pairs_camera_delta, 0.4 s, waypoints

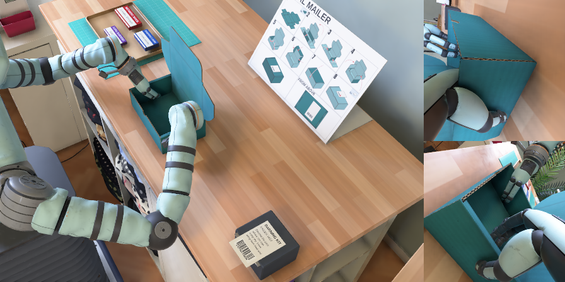R -85 -33 1386, 21 49 84, -48 -70 53, 30, tips 13 19 103, 18 60 105, 4 64 104. L -189 -153 1525, 43 29 86, -56 -66 50, 4, tips 11 -32 104, 16 -48 104, 3 -49 105. Base. Camera 1108, 0 -63 -78

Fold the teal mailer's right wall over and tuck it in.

R: position x=+7 y=+14 z=+19 rotation rx=+0.5 ry=+10.5 rz=-8.9 grip=-24 thumb thumb_x=+1 thumb_y=+13 thumb_z=-3 index index_x=+0 index_y=-5 index_z=-1 middle middle_x=+0 middle_y=-6 middle_z=+0 | L: position x=+1 y=+1 z=+1 rotation rx=+0.0 ry=+0.4 rz=-0.1 grip=-4 thumb thumb_x=+6 thumb_y=-31 thumb_z=-17 index index_x=+1 index_y=+18 index_z=-9 middle middle_x=+1 middle_y=+11 middle_z=-5 | base forward=+0 left=+0 turn_left=+0.0
